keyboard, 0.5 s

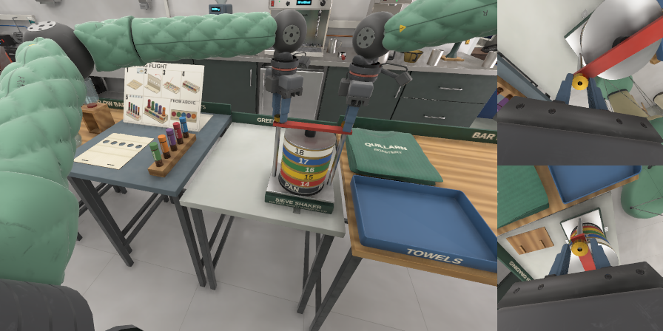R 272 276 542, 0 100 0, -35 0 -94, 38. L 90 274 589, 0 100 0, 47 0 -88, 28. Camera 553, 0 61 79, 100 0 0

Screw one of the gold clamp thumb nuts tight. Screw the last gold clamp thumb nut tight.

R> q58 L> s1 q51 z15
